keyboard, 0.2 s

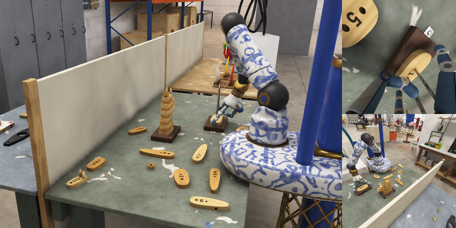R 283 593 1525, -34 94 10, -91 -35 24, 119, tips 0 27 98, 76 44 144, -76 44 144. Base. Camera 627, 1 35 94, 100 -3 0

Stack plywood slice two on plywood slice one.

> d20 r23 s5 thumb 0 1 1
